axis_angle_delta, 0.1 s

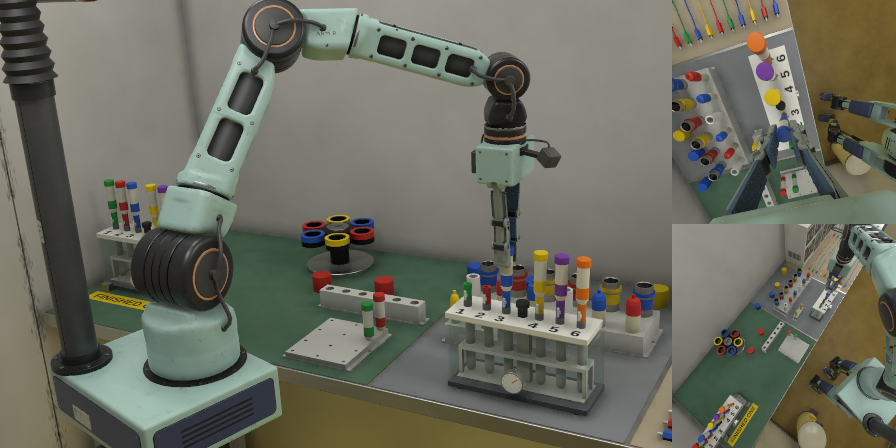R 510 -187 1104, -1 0 -100, -96 -27 1, 19. Base. Camera -589 -1055 1640, 62 72 -32, 74 -67 -7

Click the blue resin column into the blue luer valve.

position: 0.0 0.0 -0.3; gripper: 3.2
base: 0.0 0.0 0.0
